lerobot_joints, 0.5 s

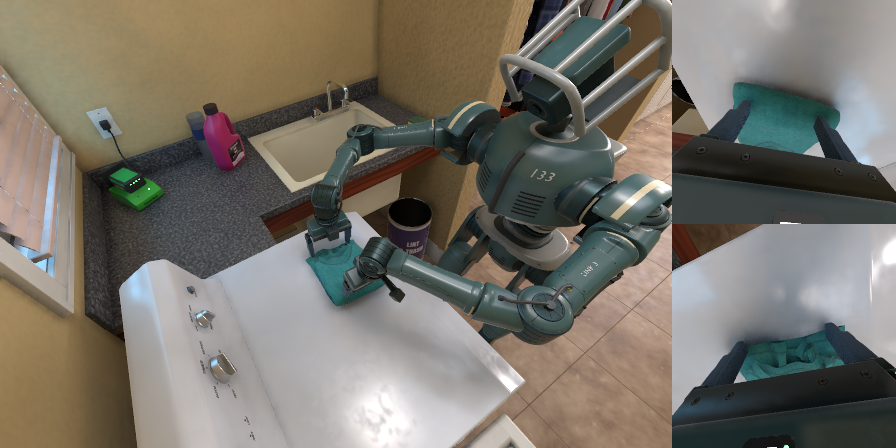R joints 80 42 -81 86 -100 94 138, 525 -239 953, 1 -4 -100, -100 8 -1, 109. L joints 84 10 -82 70 -89 78 149, 524 -55 979, -1 -32 -95, 100 0 0, 89. Torso joints 414. Base. Camera 761 340 1686, -29 -64 -71, -87 48 -8
{"right_j1.pos": 80.3, "right_j2.pos": 41.9, "right_j3.pos": -80.6, "right_j4.pos": 85.8, "right_j5.pos": -99.5, "right_j6.pos": 93.6, "right_j7.pos": 137.7, "right_grip.pos": 99, "left_j1.pos": 83.5, "left_j2.pos": 9.6, "left_j3.pos": -82.1, "left_j4.pos": 70.1, "left_j5.pos": -88.5, "left_j6.pos": 78.1, "left_j7.pos": 148.9, "left_grip.pos": 81, "t1.pos": 413.9, "forward.pos": 0.0, "left.pos": 0.0, "turn_left.pos": 0.0}

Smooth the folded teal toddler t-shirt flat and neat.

{"right_j1.pos": 80.1, "right_j2.pos": 41.8, "right_j3.pos": -80.8, "right_j4.pos": 85.7, "right_j5.pos": -99.7, "right_j6.pos": 93.4, "right_j7.pos": 137.6, "right_grip.pos": 99, "left_j1.pos": 82.4, "left_j2.pos": 8.5, "left_j3.pos": -79.8, "left_j4.pos": 69.4, "left_j5.pos": -87.7, "left_j6.pos": 74.6, "left_j7.pos": 147.8, "left_grip.pos": 89, "t1.pos": 413.8, "forward.pos": 0.0, "left.pos": 0.0, "turn_left.pos": 0.0}
